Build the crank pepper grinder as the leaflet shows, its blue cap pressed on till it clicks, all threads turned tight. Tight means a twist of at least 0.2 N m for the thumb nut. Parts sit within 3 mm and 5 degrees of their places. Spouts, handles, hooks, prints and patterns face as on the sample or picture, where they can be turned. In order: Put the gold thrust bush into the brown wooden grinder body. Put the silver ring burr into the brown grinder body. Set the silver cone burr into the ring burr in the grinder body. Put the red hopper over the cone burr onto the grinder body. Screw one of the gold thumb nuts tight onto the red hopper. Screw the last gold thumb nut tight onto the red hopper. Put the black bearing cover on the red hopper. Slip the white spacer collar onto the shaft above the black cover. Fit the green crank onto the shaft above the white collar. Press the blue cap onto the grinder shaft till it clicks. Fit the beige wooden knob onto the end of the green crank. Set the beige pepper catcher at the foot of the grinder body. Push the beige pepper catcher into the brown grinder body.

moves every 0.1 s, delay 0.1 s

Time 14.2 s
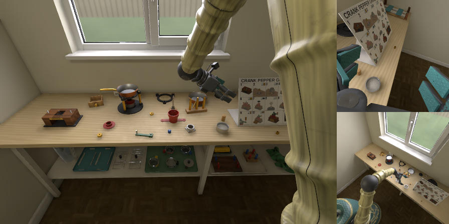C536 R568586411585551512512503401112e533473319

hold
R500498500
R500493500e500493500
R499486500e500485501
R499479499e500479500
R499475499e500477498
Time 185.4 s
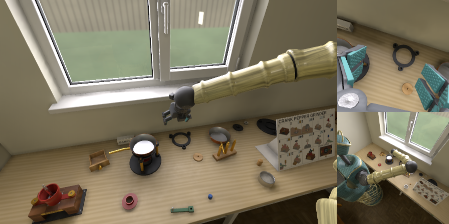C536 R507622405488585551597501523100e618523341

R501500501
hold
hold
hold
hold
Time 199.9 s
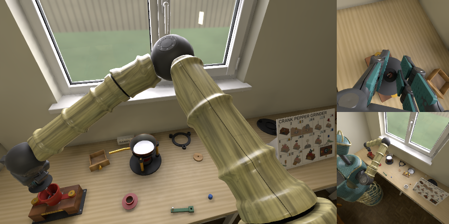C536 R372634332450583524544500590025e501530354

R497504501
R499505500
R500505500
R501505500
R500505500
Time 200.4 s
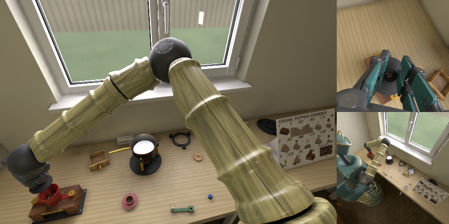C536 R371637332450583524544500590025e499532354

R500505500
R500505500
R500505499
R500505499
R500505499
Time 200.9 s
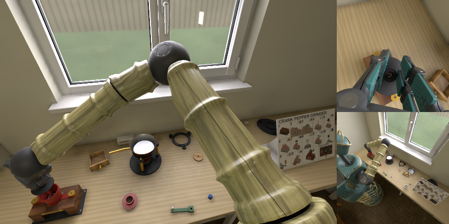C536 R371640332450583524544500590025e499534354

R500505500
R500505500
R501505500
R501505500
R500505500
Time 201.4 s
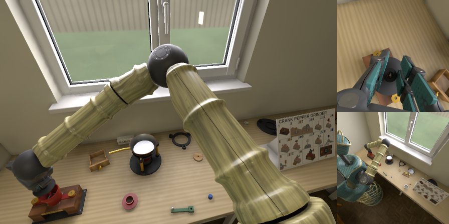C536 R371643332450583524544500590025e498536355

R500505499
R500505499
R500505500
R500505500
R500505500
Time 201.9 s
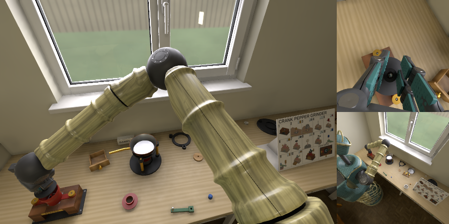C536 R371646332450583524544500590025e497538355

R500505499
R501505499
R501505500
R500505500
R500505500
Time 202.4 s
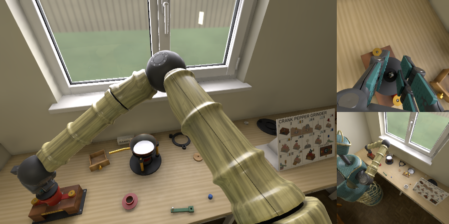C536 R371649332450583524544500590025e496540356

R500505500
R500505500
R501506500
R501506500
hold
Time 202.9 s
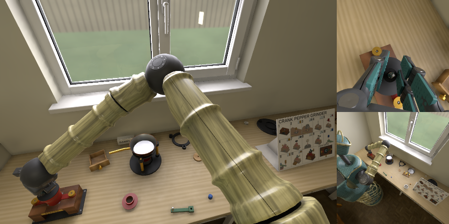C536 R371652332450583524544500590025e496542356

R500499500
hold
hold
hold
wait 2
R501500499500500499513
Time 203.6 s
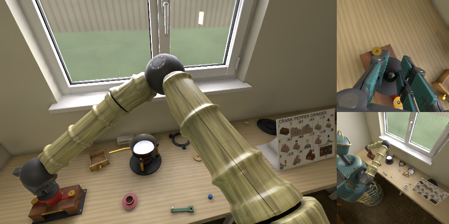C536 R371652332450583524544500590025e496542356

hold
hold
hold
R500494500
R500483500
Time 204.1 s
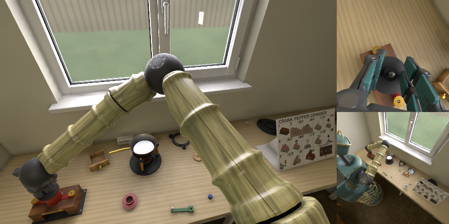C536 R371652332450583524544500590038e495542356

R502470501
R506459503500501500500
R521460510500504501500
R544472521501507500500
R561485530500510500500
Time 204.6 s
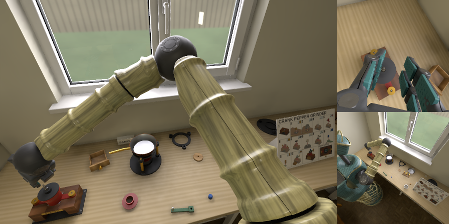C536 R378634335451583527547500588038e503531355

R568494533500512501500
R569499533500513500510
R568501533500513500500
R568502533501514500500
R569504533501516500500
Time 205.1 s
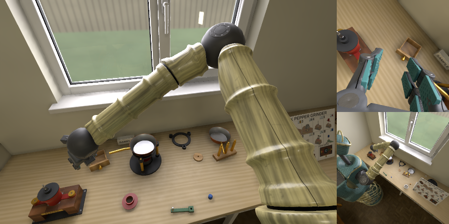C536 R414632352457582537566500575048e535524361

R569505533500516500500
R569505534500517499500
R569506533501518499500
R568507533501518500500
R568508533501518500500
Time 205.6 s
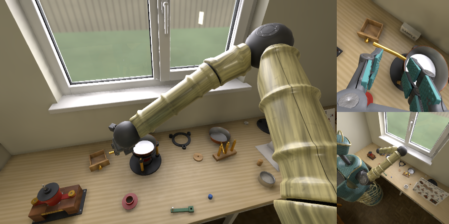C536 R450634370469581550585500552048e566525362

R569508533501519499500
R569508533501519499500
R568508533501519499500
R569509533501520500500
R570510533501520500500
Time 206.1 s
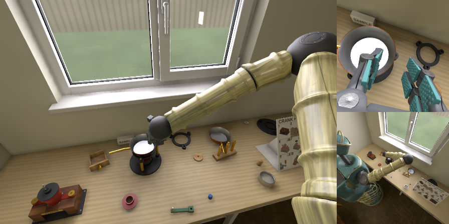C536 R487638387487581558598500521048e594529356

R569510533501520499500
R568510533501520499500
R568511532501520499500
R569512532502519499500
R569512533502519499500
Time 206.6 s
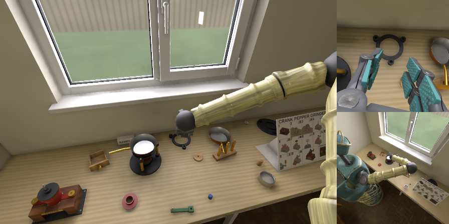C536 R523643404509580560599500485048e617535347

R569513533501519499500
R568514532501519499500
R567515532501518499500
R567516532501517499500
R568517532501517499500
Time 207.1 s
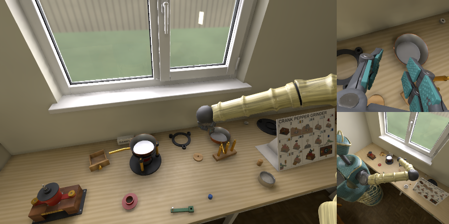C536 R560650421528579555589500454048e632542339

R567518532501516499500
R566519532501515498500
R566520532501515498500
R565522532501514499500
R564524532501513499500
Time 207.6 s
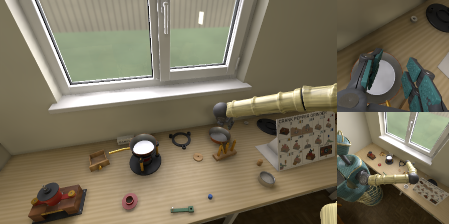C536 R595660438544578545572500431048e637549337

R564525532501513499500
R562526532501512499500
R561526533501510499500
R557523532501509499500
R549518529501507499500
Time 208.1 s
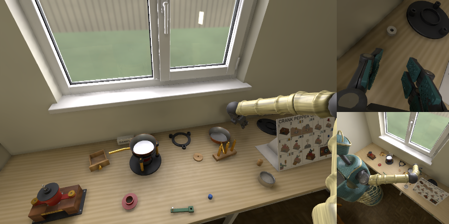C536 R629674456553577535555500417048e634560342

R538513524501505499500
R527509519501504499500
R516505512
R507502505
hold
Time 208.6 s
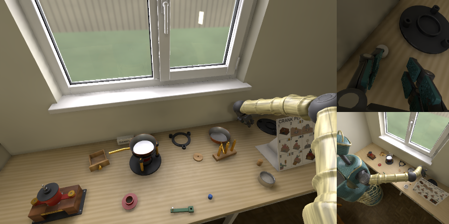C536 R645679466556577531548500413048e628570348

hold
hold
hold
R500502507500500499492
R501504515
R503507521
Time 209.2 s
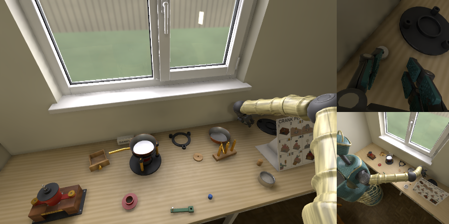C536 R645680467556576531549500413048e627571349

R508509523500500500500
R512510519
R514510514
R512507509
R509504505
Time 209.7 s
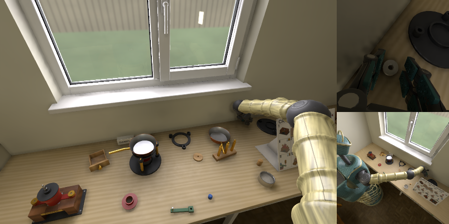C536 R650685478556577531549499413040e618581355

R505501502
R501500500
hold
R499499499500500500483
hold
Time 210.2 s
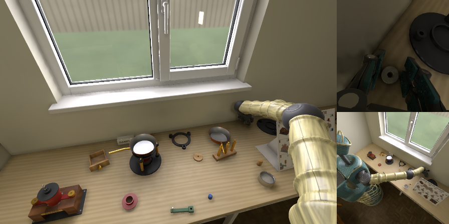C536 R653687479556576531549500413040e616584356

hold
hold
hold
R499499500500500500492
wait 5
R499498499
hold
hold
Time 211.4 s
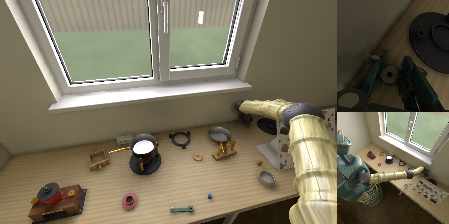C536 R652686479556577531549500413030e616584356

R499499500
hold
R499498494
R499496484
R498493473
R495489464500499500500
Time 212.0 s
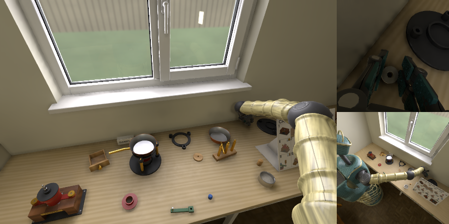C536 R652686475557576531549500413030e619581354

R484485461500498500500
R469479463499496500500e530471475
R458475466499495500500
R453474470499494500500
R451474473499492500500
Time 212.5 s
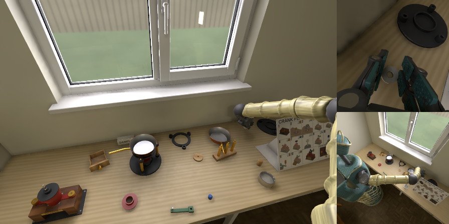C536 R638676456554576536555500416030e635566342

R450474475499491500500
R450474476499491500500
R449474478500491500500
R448473479500490500500
R447473479499490500500
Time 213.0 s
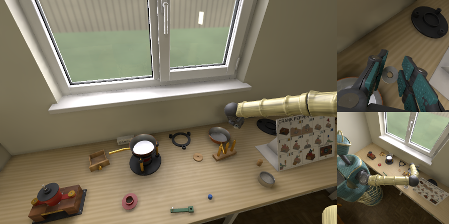C536 R611663443548576544568500427030e641555335

R447474479499489500500
R447474480499489500500
R447474481500488500500
R447474481500488500500
R447474480499488500500
